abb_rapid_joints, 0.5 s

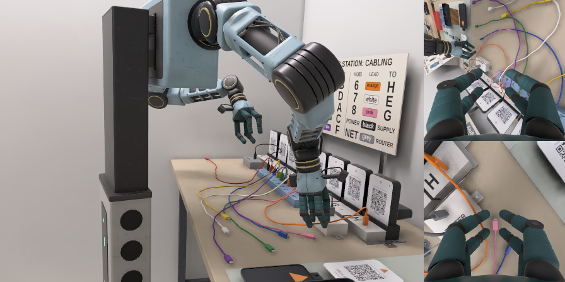R joints 10 68 -59 122 27 -67 -156, 325 -298 55, 21 -13 -97, -79 -61 -9, 14, tips 19 -15 131, 19 16 131, -19 16 131, -19 -16 131. L joints 3 46 -28 128 74 -70 -47, 330 64 214, -1 -71 -71, 0 71 -71, 39, tips 18 28 131, 19 -27 131, -19 -28 131, -19 28 131. Torso joints 840. Base. Camera -282 -970 407, 40 90 -18, 91 -40 3
T_ROB_R: MoveAbsJ [10.4,68.1,-58.8,121.5,27.3,-66.8,-155.7], vmax, fine, tool0;
T_ROB_R: g_MoveTo 14.5;
T_ROB_R: Set_thumb [18.5,-14.8,131.1];
T_ROB_R: Set_index [18.6,15.8,131.2];
T_ROB_R: Set_middle [-18.6,16.0,131.1];
T_ROB_R: Set_ring [-18.6,-16.0,130.9];
T_ROB_L: MoveAbsJ [3.1,45.8,-28.2,128.4,73.9,-69.6,-46.7], vmax, fine, tool0;
T_ROB_L: g_MoveTo 38.6;
T_ROB_L: Set_thumb [18.4,27.6,131.3];
T_ROB_L: Set_index [18.6,-27.2,131.4];
T_ROB_L: Set_middle [-18.6,-27.9,131.2];
T_ROB_L: Set_ring [-18.6,27.6,131.2];
Set_torso [839.9];
Set_base [0.0,0.0,0.0];

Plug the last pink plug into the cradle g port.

T_ROB_R: MoveAbsJ [10.8,66.0,-59.3,114.3,30.8,-61.0,-160.4], vmax, fine, tool0;
T_ROB_R: g_MoveTo 0.0;
T_ROB_R: Set_thumb [18.5,-8.4,129.2];
T_ROB_R: Set_index [18.6,5.7,128.8];
T_ROB_R: Set_middle [-18.6,5.8,128.7];
T_ROB_R: Set_ring [-18.6,-6.0,128.6];
T_ROB_L: g_MoveTo 38.9;
T_ROB_L: Set_thumb [18.3,27.0,131.3];
T_ROB_L: Set_index [18.6,-27.5,131.6];
T_ROB_L: Set_middle [-18.6,-28.5,131.5];
T_ROB_L: Set_ring [-18.6,27.7,131.4];
